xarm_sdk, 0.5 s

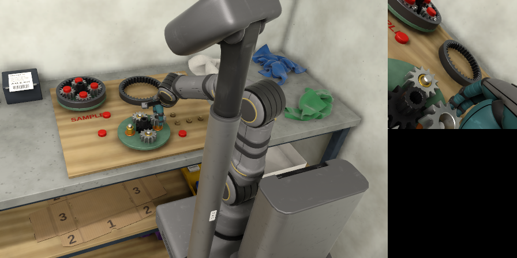R 431 97 76, 0 0 -100, 99 -13 0, 36, tips 12 11 105, 20 60 105, 5 59 105. Base. Camera -464 419 814, 69 -35 -63, -38 -92 10
arm.set_servo_cartesian([431.1, 96.8, 76.0, 179.9, 0.2, 82.6])
arm.set_gripper_position(380)
arm.move_thumb(12.5, 10.8, 104.6)
arm.move_index(19.6, 59.8, 105.3)
arm.move_middle(5.2, 59.1, 104.9)
base.move(0.0, 0.0, 0.0)

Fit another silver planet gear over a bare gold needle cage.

arm.set_servo_cartesian([431.3, 96.8, 54.2, 179.9, 0.2, 82.6])
arm.set_gripper_position(225)
arm.move_thumb(13.8, 32.4, 100.5)
arm.move_index(19.0, 49.5, 103.0)
arm.move_middle(4.4, 47.9, 100.9)
base.move(-0.1, 0.0, 0.0)
